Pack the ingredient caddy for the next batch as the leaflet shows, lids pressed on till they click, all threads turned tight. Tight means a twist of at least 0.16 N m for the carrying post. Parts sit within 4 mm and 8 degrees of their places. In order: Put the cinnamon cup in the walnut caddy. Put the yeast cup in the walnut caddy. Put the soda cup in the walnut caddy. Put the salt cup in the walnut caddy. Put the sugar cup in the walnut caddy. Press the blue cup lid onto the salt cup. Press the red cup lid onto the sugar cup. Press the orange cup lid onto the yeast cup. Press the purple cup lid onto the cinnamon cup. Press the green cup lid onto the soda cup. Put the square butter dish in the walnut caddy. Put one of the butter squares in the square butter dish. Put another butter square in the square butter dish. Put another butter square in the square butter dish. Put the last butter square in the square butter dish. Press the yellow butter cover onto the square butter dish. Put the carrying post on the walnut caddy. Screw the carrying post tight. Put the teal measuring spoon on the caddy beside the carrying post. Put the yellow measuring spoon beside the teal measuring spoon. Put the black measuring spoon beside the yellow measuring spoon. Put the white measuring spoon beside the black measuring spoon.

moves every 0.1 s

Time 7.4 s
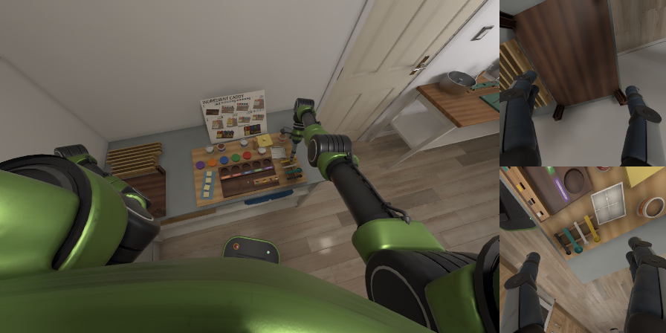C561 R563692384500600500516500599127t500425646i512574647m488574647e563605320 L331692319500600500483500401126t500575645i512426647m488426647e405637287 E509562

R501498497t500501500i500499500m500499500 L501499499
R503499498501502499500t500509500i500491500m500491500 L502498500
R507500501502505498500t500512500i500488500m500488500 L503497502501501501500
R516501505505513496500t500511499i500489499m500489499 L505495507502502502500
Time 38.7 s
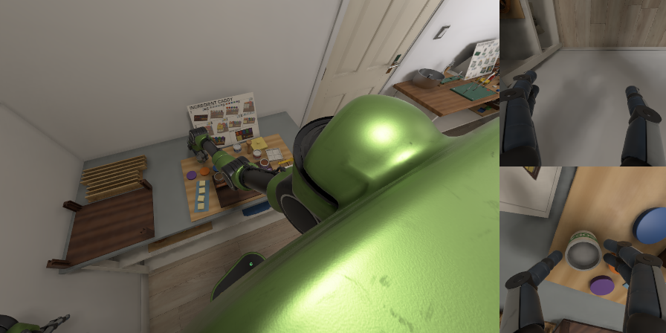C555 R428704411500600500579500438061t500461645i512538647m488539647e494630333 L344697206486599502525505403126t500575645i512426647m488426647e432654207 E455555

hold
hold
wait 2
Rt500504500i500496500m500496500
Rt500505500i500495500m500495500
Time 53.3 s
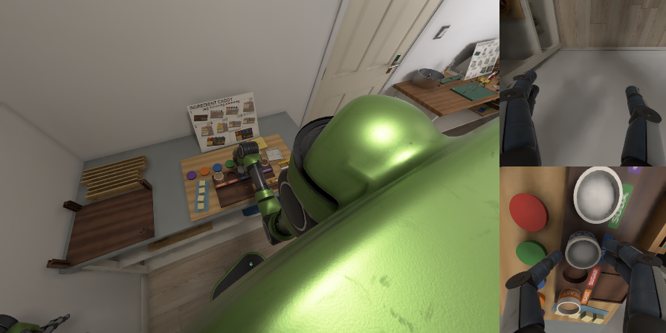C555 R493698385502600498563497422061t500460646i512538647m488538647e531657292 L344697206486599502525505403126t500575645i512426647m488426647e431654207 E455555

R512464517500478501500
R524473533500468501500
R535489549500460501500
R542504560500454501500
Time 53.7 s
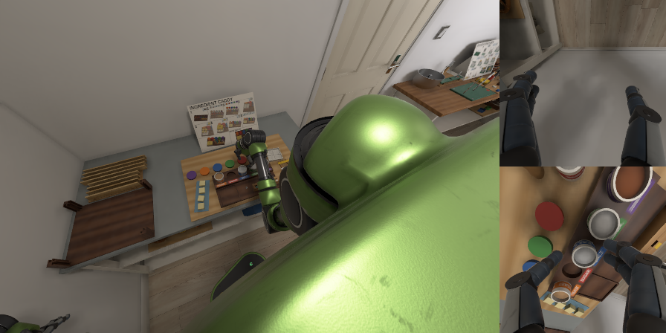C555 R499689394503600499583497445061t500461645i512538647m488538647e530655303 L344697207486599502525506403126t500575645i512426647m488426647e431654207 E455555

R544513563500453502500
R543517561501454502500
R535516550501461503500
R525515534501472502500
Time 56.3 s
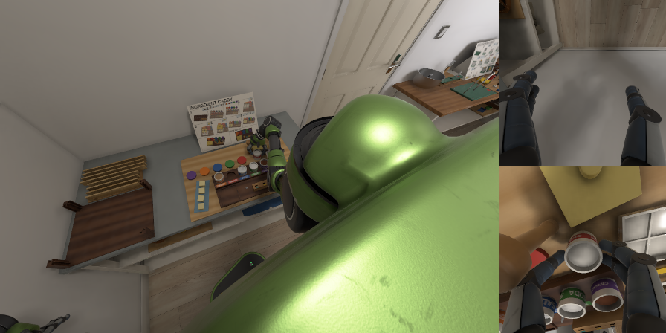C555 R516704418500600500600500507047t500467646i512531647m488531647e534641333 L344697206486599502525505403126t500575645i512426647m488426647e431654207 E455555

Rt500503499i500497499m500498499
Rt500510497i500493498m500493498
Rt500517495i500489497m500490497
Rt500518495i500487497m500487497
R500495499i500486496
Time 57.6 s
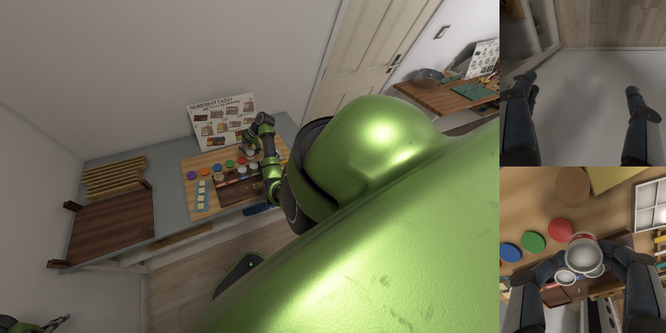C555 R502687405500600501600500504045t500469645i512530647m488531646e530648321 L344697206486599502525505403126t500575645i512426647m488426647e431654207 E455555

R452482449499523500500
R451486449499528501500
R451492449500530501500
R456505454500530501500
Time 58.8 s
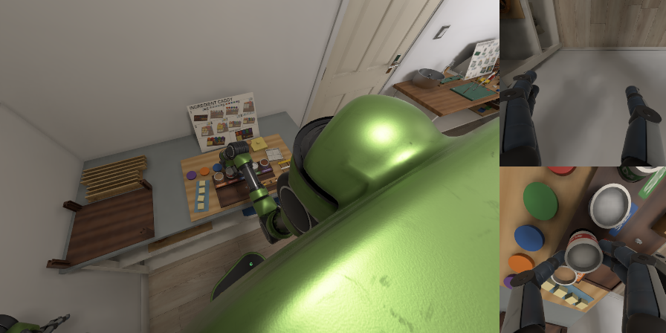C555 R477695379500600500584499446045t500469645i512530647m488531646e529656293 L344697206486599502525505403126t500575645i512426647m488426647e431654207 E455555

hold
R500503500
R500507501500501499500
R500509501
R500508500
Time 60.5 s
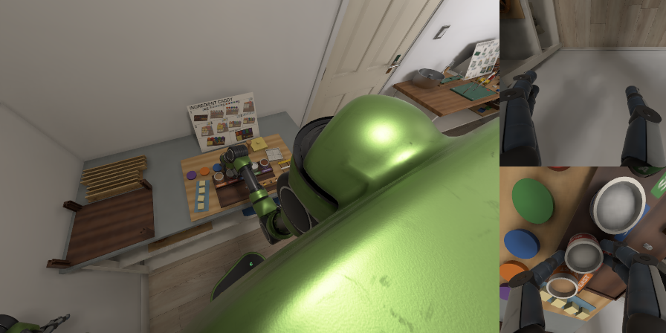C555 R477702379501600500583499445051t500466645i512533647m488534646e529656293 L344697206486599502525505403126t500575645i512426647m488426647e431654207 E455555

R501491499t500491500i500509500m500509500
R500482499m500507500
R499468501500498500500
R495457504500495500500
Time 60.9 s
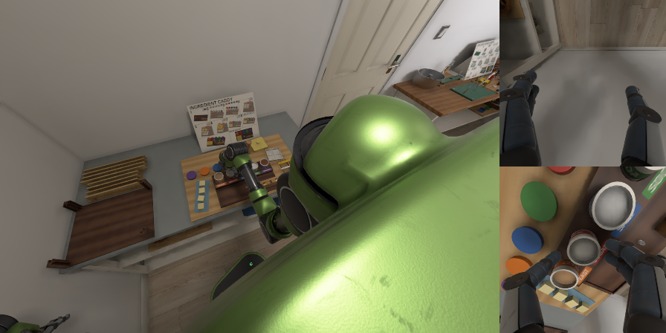C555 R476695379501600500584499446066t500458645i512541647m488541646e528656293 L344697206486599502525505403126t500575645i512426647m488426647e431654207 E455555

R486459511500493501500t500499501
R475472519500492501500
R463497528500491501500
R455519535500489500500
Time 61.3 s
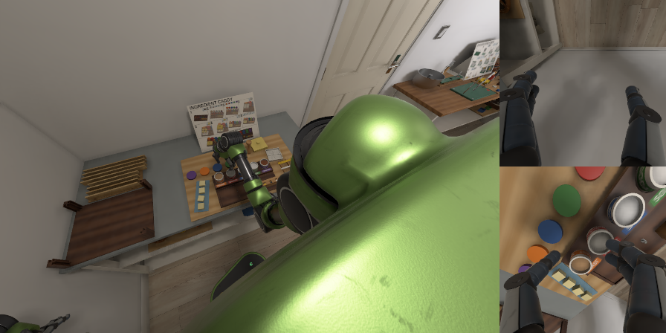C555 R468688386501600500589499454067t500457646i512541647m488541646e523654302 L344697206486599502525505403126t500575645i512426647m488426647e431654207 E455555

R454536536500489500500
R458543532500489501500
R471540522501491501500
R484532512
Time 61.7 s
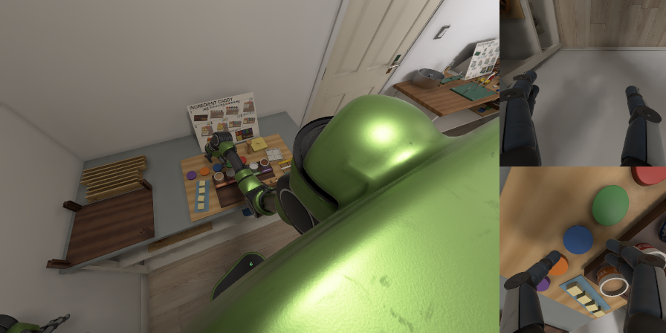C555 R455701395501600499593499464067t500458646i512541647m488541646e515649314 L344697206486599502525505403126t500575645i512426647m488426647e432654207 E455555

R494519504501497501500
R499509501
hold
hold
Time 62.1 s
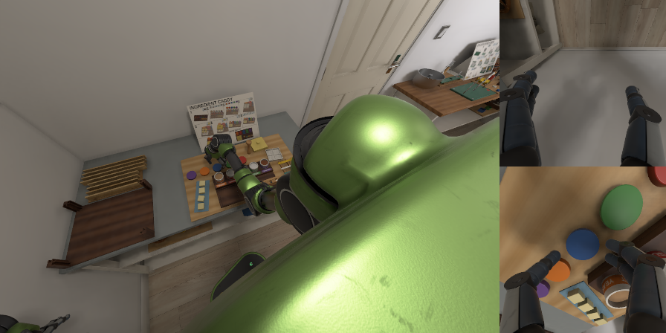C555 R454704396500600500594500466067t500458646i512541647m488541646e514648316 L344697206486599502525505403126t500575645i512426647m488426647e431654207 E455555

hold
hold
R501506499
R501512499
R501518499
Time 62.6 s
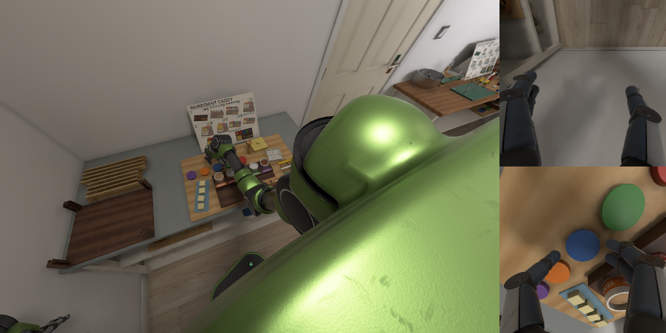C555 R454706396500600500594500466067t500458646i512541647m488541646e514648315 L344697206486599502525505403126t500575645i512426647m488426647e431654207 E455555

R501518500
R501514500
hold
hold
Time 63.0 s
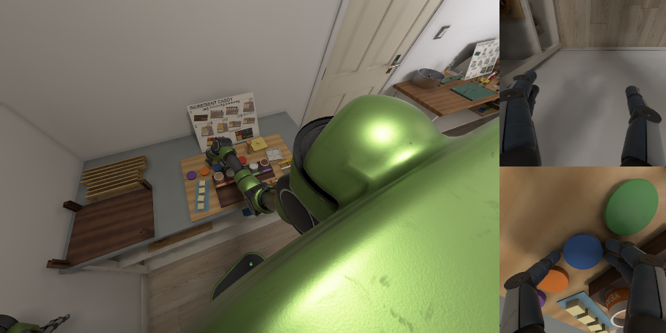C555 R454711396500600500594500466067t500458646i512542647m488541646e514648316 L344697206486599502525505403126t500575645i512426647m488426647e431654207 E455555

hold
hold
Rt500504500i500496500m500496500
Rt500505500i500495500m500495500
Rm500495500
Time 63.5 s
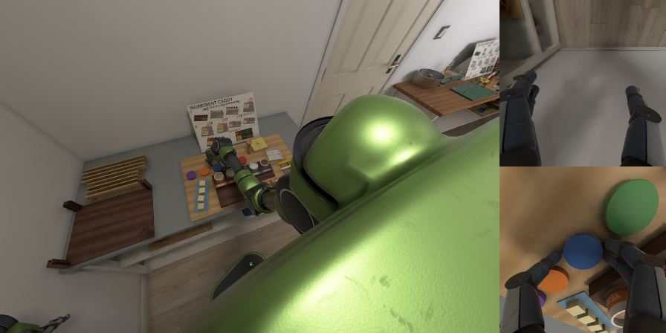C555 R454711397500600500594500466063t500460646i512540647m488538646e514648316 L344697206486599502525505403126t500575645i512426647m488426647e431654207 E455555

Rt500505500i500495500m500495500
Rt500505500i500495500m500495500
Rt500505500i500495500m500495500
Rt500505500i500495500m500495500
Rt500500499i500495500m500501500
Ri500495500m500501500
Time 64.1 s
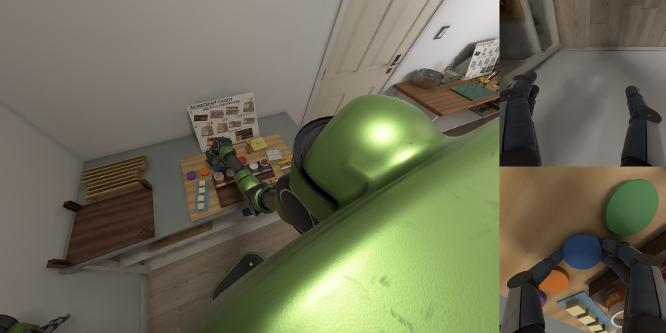C555 R454711397500600500594500466056t500462646i512536647m488534647e514648316 L344697206486599502525505403126t500575645i512426647m488426647e431654207 E455555

Ri500495500
R501501499i500495500
Ri500495500
Ri500495500
hold
Ri500495500
Rt500505500m500496500
Rt500518496i500486497m500486497
Rt500529492i500476494m500477494
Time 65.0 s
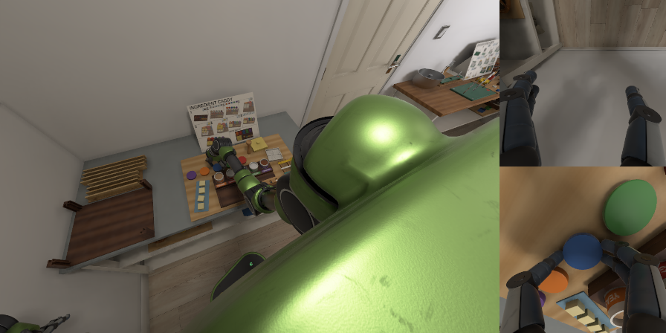C555 R454711397501600500594499466053t500465645i512534647m488533647e514648316 L344697206486599502525505403126t500575645i512426647m488426647e431654207 E455555

R500499499t500531490i500473493m500474493
R501492499500500501500t500531490i500472492m500472492
R502482499501500502500
R509466497501502503500
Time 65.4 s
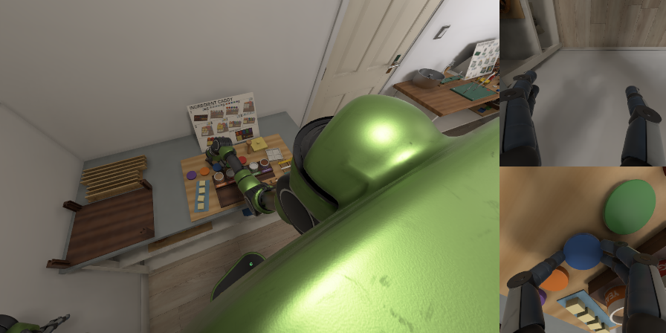C555 R454709396500600500594500466050t500466644i512533646m488533646e515648315 L344697206486599502525505403126t500575645i512426647m488426647e431654207 E455555

R519453494502503504500
R536453488502505505500
R551461484502505505500
R563475480502505505500
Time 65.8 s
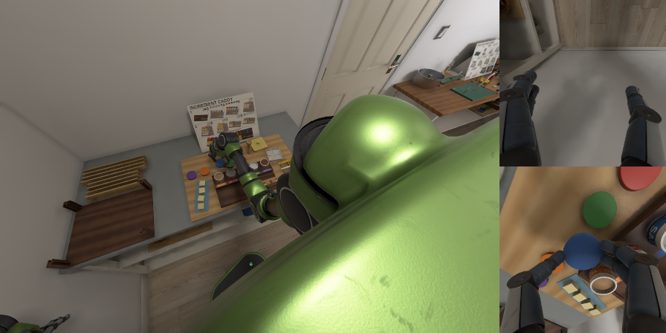C555 R463695394495600503592506462050t500466644i512533646m488533646e521652309 L344697206486599502525505403126t500575645i512426647m488426647e432654207 E455555

R569486479502505505500
R570493479502505505500
R567497480501505504500
R553500484501504503500
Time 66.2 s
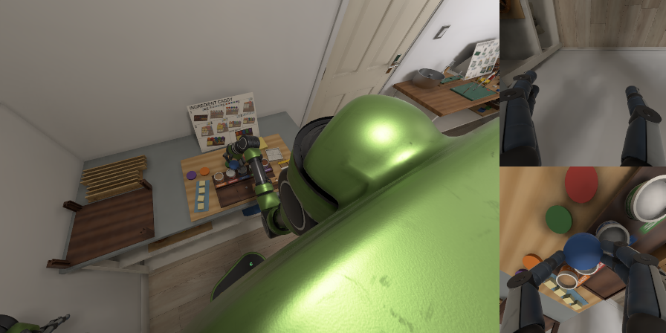C555 R484691387489599506589512457050t500466644i512533646m488533646e530656295 L344697206486599502525505403126t500575645i512426647m488426647e431654207 E455555

R537503488501503502500
R520505493
R510505497
R504503499
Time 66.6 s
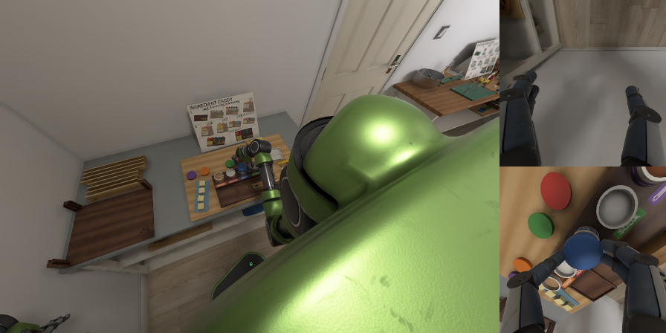C555 R493693385487599507588515455050t500466644i512533646m488533646e533657290 L344697206486599502525505403126t500575645i512426647m488426647e431654207 E455555

R502502500
R501501499
hold
hold
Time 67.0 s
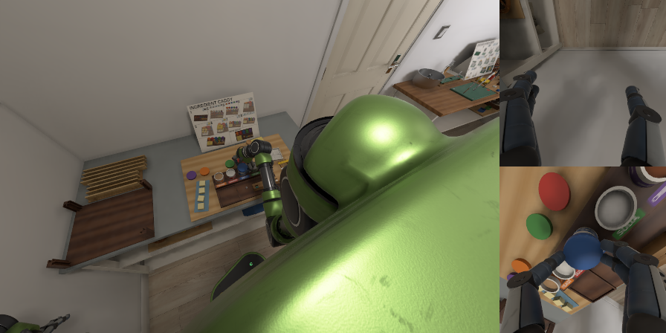C555 R494693385488599507588514455050t500466644i512533646m488533646e533657289 L344697206486599502525505403126t500575645i512426647m488426647e431654207 E455555

hold
R501503499500500499500
R502505499500500498500
R501507499
R500506500
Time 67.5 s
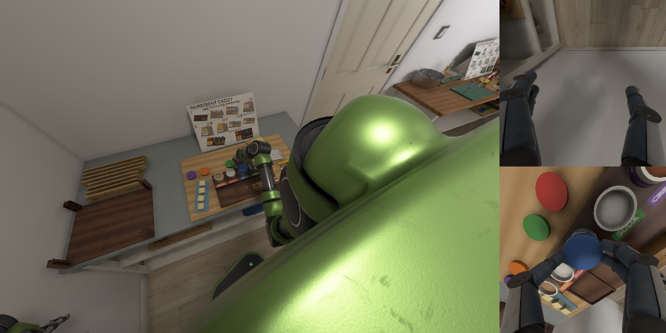C555 R494695384489599507588513455050t500466644i512533646m488533646e533657289 L344697206486599502525505403126t500575645i512426647m488426647e431654207 E455555

R498505500500500498500
R497503501499500496500
R497502501498500494500
R498502501497500493500
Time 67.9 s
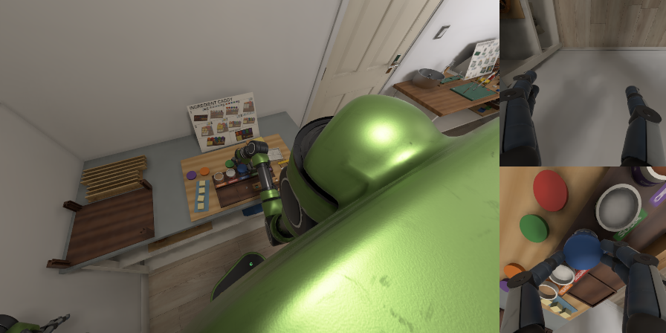C555 R493696385494600506589508455050t500466644i512533646m488533646e532657290 L344697206486599502525505403126t500575645i512426647m488426647e431654207 E455555

R499503501496501492500
R499503501496501493500
R500504500497500494500
R501504499498500497500
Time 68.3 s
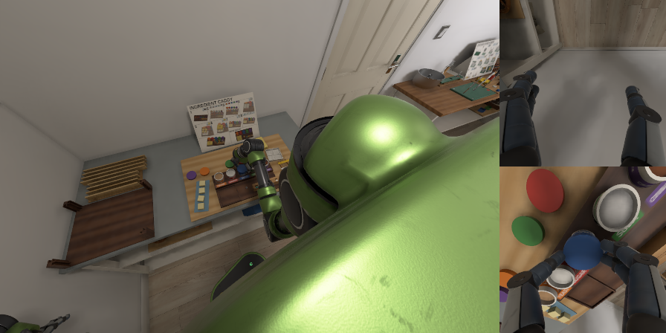C555 R493697385502600502589499454050t500466644i512533646m488533646e531656294 L344697206486599502525505403126t500575645i512426647m488426647e431654207 E455555

hold
R502503499
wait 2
R501506499
R501508499
R501510499
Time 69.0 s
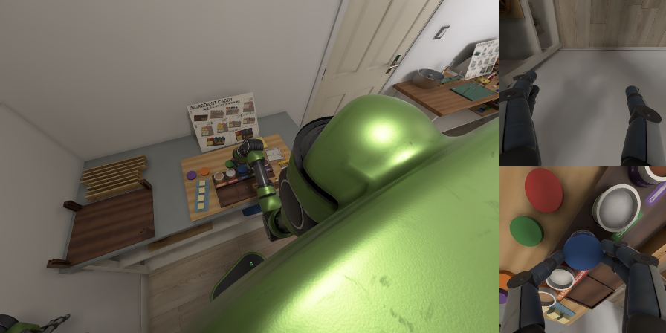C555 R493698385502600501589499454050t500466644i512533646m488533646e531656295 L344697207486599502525505403126t500575645i512426647m488426647e431654207 E455555

R502510499
R501510499
R502509499
R502506499
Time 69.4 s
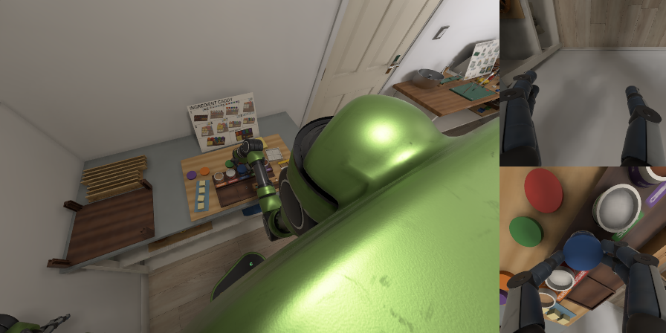C555 R493698386502600502589499454050t500466644i512533646m488532646e531656296 L344697207486599502525506403126t500575645i512426647m488426647e431654208 E455555

R502502499
hold
R501501499
hold
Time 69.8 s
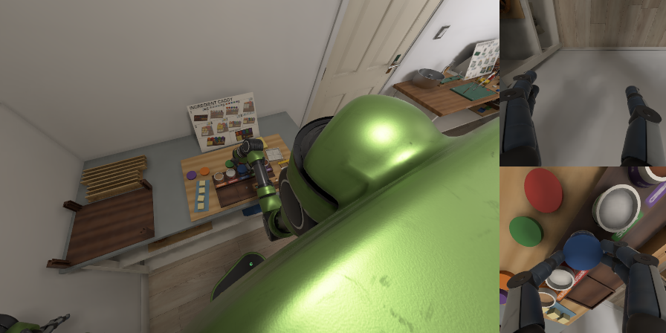C555 R493698385502600501589498454050t500466644i512533646m488532646e531656295 L344697207486599502525505403126t500575645i512426647m488426647e431654207 E455555

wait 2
Rt500516496i500486497m500486497
R501501499t500501500i500499500m500499500
Rt500499500i500501500m500501500
R501500499t500498500i500503500m500503500
Rt500497500i500503500m500503500
R501498499t500494500i500507500m500507500
R501492499t500494501
R501485501500499500500t500497501i500504500
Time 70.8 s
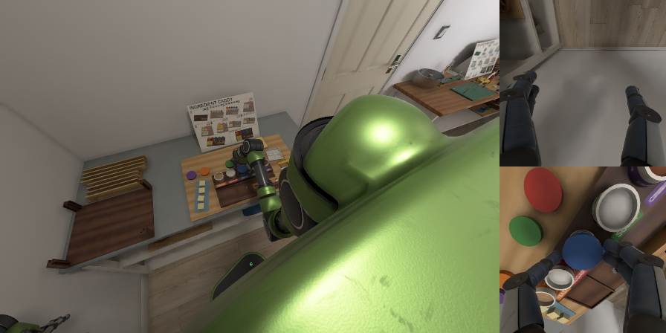C555 R493697385502600501589499454065t500458645i512540646m488540646e531656294 L344697206486599502525505403126t500575645i512426647m488426647e431654207 E455555

R500480508500495500500
R500480519500489501500
R498492537500482501500
R497507553499477501500
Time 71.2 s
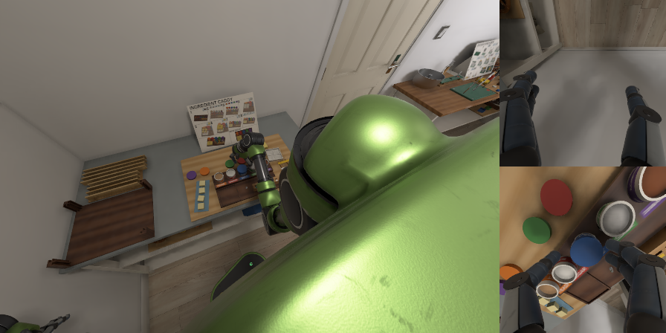C555 R493692390502600501593499463067t500457645i512541646m488541646e529655301 L344697207486599502525505403126t500575645i512426647m488426647e431654207 E455555

R497522560499474501500
R497530557499474501500
R498530541500479502500
R499525523500485501500
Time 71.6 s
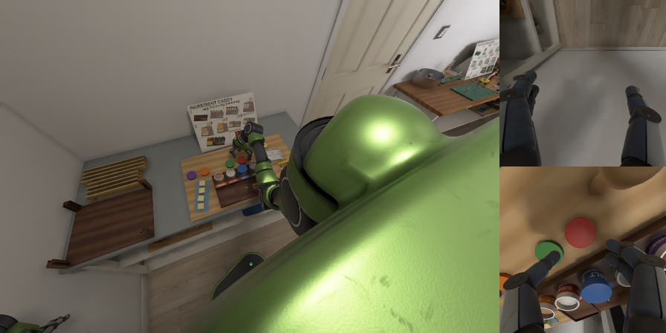C555 R491700408501600500599499490067t500457645i512541646m488541646e526648321 L344697206486599502525505403126t500575645i512426647m488426647e431654206 E455555

R500516509
hold
hold
hold
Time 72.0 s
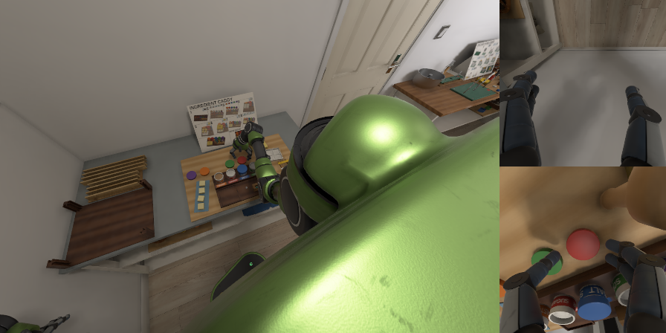C555 R491704411500600500600500497067t500457645i512541646m488541646e526646325 L344697206486599502525505403126t500575645i512426647m488426647e431654207 E455555

hold
R501500499
hold
hold
R501500499
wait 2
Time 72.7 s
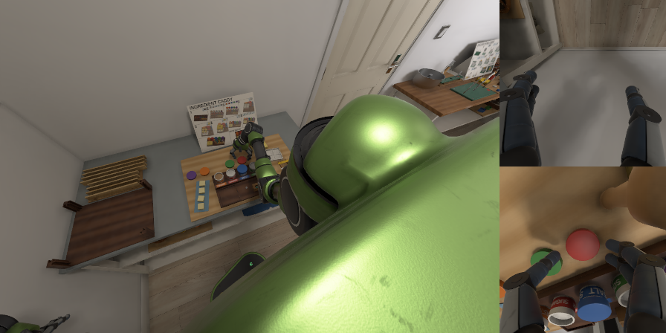C555 R491705410500600500600500496067t500457645i512541646m488541646e526646325 L344697206486599502525505403126t500575645i512426647m488426647e431654207 E455555

R501506499
R501512499
R501517499
R501517499
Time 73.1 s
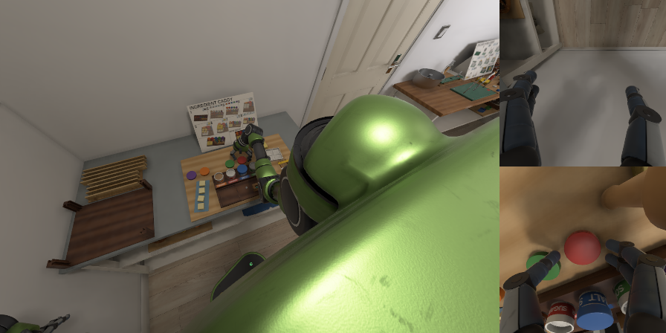C555 R492709410500600500600500496067t500457645i512541646m488541646e526646325 L344697206486599502525505403126t500575645i512426647m488426647e431654207 E455555

R501512500
hold
hold
R500501499
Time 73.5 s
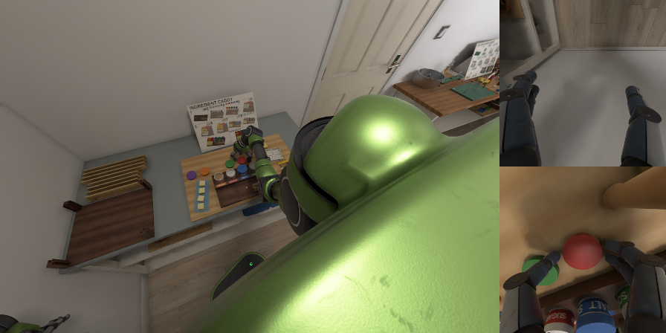C555 R492711411500600500600500496067t500457645i512541646m488541646e526645326 L344697206486599502525505403126t500575645i512426647m488426647e431654207 E455555

hold
hold
Rt500505500i500495500m500495500
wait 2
R501501499t500505500i500495500m500495500
Rt500505500i500495500m500495500
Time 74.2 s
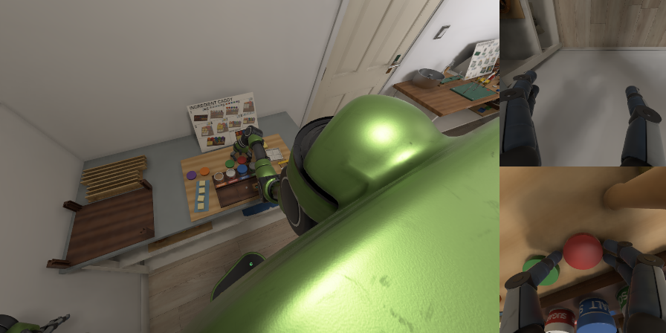C555 R491711411500600500600500496061t500460645i512538646m488538646e526645326 L344697206486599502525505403126t500575645i512426647m488426647e431654207 E455555

Rt500505500i500495500
Rt500505500i500495500m500495500
Rt500505500i500495500
Rt500501500m500495500
Rt500506499
Rt500519496i500487498m500487498
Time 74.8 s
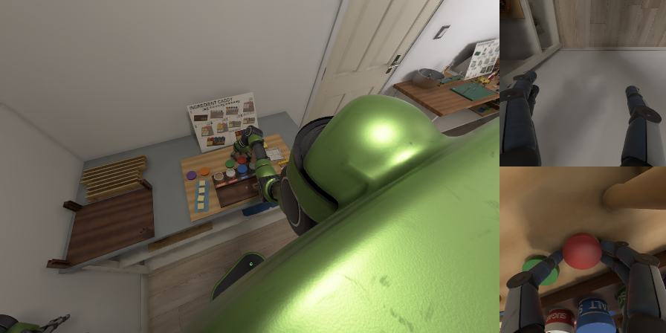C555 R492711411500600500600500496053t500463645i512534646m488533646e526645326 L344697206486599502525505403126t500575645i512426647m488426647e431654207 E455555

Rt500531490i500478494m500478494
R500497499500500501500t500532489i500475493m500475493
R500490499500502501500t500532489i500473492m500473492
R499477496500506502500
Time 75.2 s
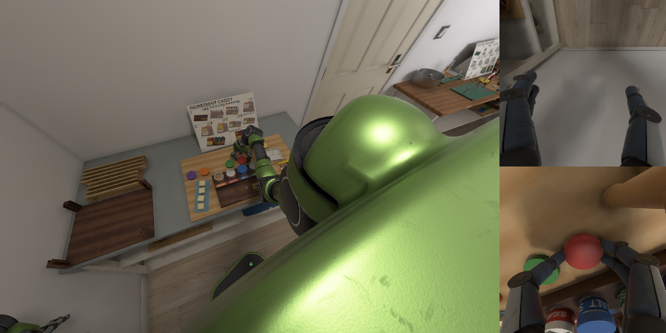C555 R491709410500600500600500495050t500467644i512533646m488533646e526646325 L344697206486599502525505403126t500575645i512426647m488426647e431654207 E455555

R498461491500514503500
R493452479501520505500
R487451466501525505500
R481460452502527506500
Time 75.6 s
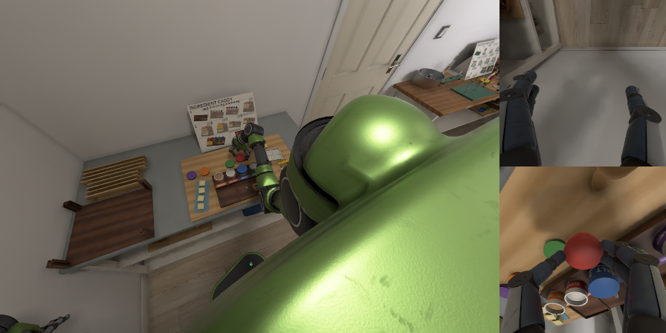C555 R489695404496600502596505474050t500467644i512533646m488533646e527650316 L344697206486599502525505403126t500575645i512426647m488426647e431654207 E455555

R476470443502527506500
R475482438502527506500
R474491438502526505500
R479500448502523504500
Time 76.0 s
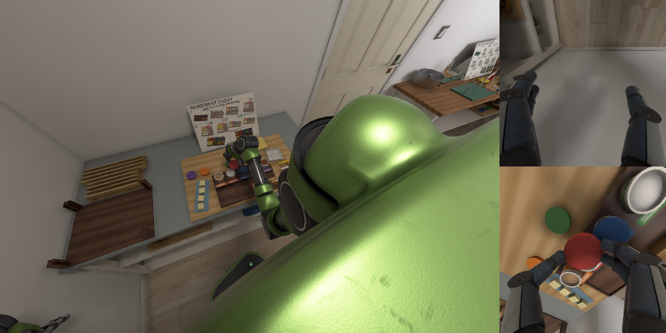C555 R481690385491599506584511447050t500467644i512533646m488533646e529656296 L344697206486599502525505403126t500575645i512426647m488426647e431654207 E455555

R485508464502517503500
R492511480501510502500
R497510491
R500507497500502501500
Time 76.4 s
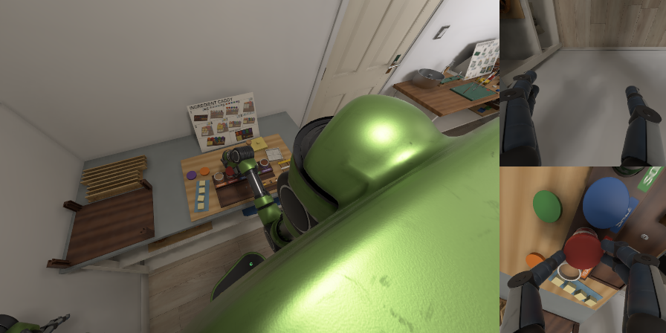C555 R477693378490599509577513438050t500467644i512533646m488533646e532657286 L344697206486599502525505403126t500575645i512426647m488426647e431654207 E455555

hold
R501502499
hold
hold
hold
